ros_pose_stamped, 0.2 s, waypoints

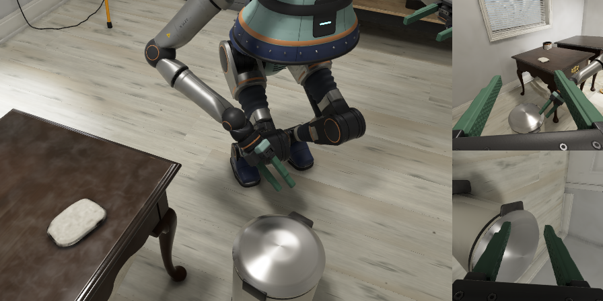R 393 -220 460, 66 40 -64, 56 31 77, 50. L 390 87 873, 16 -98 -7, -99 -16 -3, 80. Camera 996 -633 1327, -65 26 -72, 37 93 0
right_pose: {position: {x: 0.3926, y: -0.2205, z: 0.4597}, orientation: {x: 0.455, y: 0.783, z: 0.373, w: 0.203}}
right_gripper: {position: 0.0501}
left_pose: {position: {x: 0.3903, y: 0.0873, z: 0.8727}, orientation: {x: 0.550, y: -0.483, z: 0.526, w: 0.433}}
left_gripper: {position: 0.0800}

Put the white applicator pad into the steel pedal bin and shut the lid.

right_pose: {position: {x: 0.4077, y: -0.2070, z: 0.4168}, orientation: {x: 0.448, y: 0.789, z: 0.368, w: 0.205}}
